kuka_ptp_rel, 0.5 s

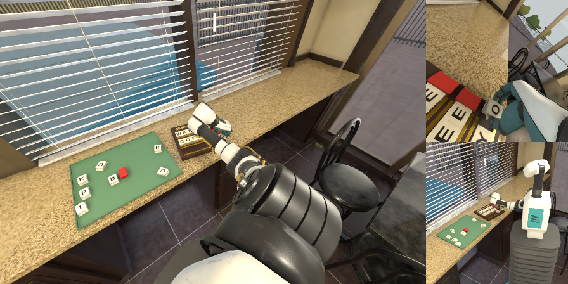R joints 20 39 65 1 -100 103, 359 -637 51, 0 0 -100, -53 -85 0, 29, tips 15 25 124, 23 69 125, 6 69 125, -10 43 56, -22 42 51. Torso joints 442. Base. Head -56 46. Camera 37 -73 676, 39 -57 -72, -83 -56 0

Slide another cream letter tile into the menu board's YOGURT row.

PTP_REL {A1 0.83, A2 -0.90, A3 -2.67, A4 -0.64, A5 1.36, A6 0.12}
GRIP(14.2)
